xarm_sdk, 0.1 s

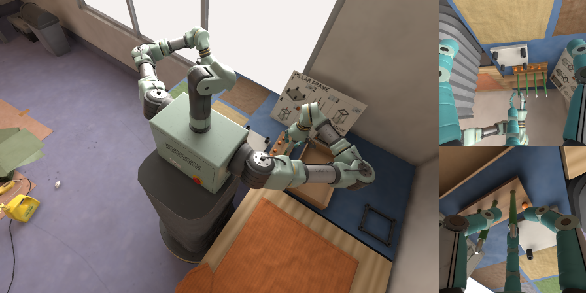R 404 -263 974, 0 0 -100, -55 84 0, 35, tips 0 -26 147, 22 13 147, -22 13 147. L 453 230 1041, -10 -54 -84, 93 26 -27, 142, tips 0 82 147, 71 -41 147, -71 -41 147. Base. Camera -314 -267 1875, 47 26 -85, 58 -81 7
right.set_servo_cartesian([404.3, -262.6, 973.8, 179.9, 0.1, -146.9])
right.set_gripper_position(212)
right.move_thumb(0.0, -25.7, 146.8)
right.move_index(22.4, 12.7, 146.6)
right.move_middle(-22.3, 12.9, 146.6)
left.set_servo_cartesian([453.1, 230.5, 1040.7, -161.9, 28.3, 114.4])
left.set_gripper_position(850)
left.move_thumb(0.0, 82.0, 146.6)
left.move_index(71.1, -41.0, 146.5)
left.move_middle(-71.1, -41.1, 146.5)
base.move(0.0, 0.0, 0.0)

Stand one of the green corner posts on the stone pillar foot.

right.set_servo_cartesian([403.9, -262.2, 966.1, 179.9, 0.1, -146.9])
right.set_gripper_position(213)
right.move_thumb(0.0, -25.8, 146.8)
right.move_index(23.0, 12.6, 147.0)
right.move_middle(-22.7, 12.7, 147.0)
left.set_servo_cartesian([453.2, 230.5, 1040.6, -161.9, 28.4, 114.4])
